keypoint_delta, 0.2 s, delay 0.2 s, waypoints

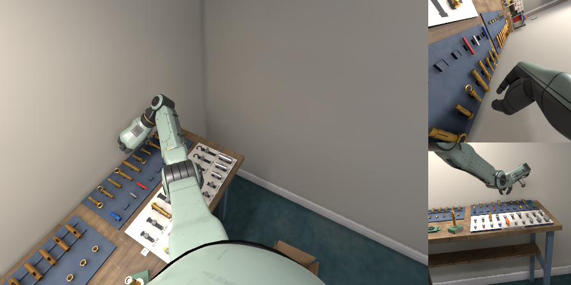R -363 691 567, -49 83 28, -56 -5 -83, 9, tips 19 36 149, 21 76 150, 8 53 90, -13 49 80. Base. Camera 790, 0 76 65, 100 0 0

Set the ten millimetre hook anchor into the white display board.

R499502503495500495501500501t500500500i499500500m500500500r500500500
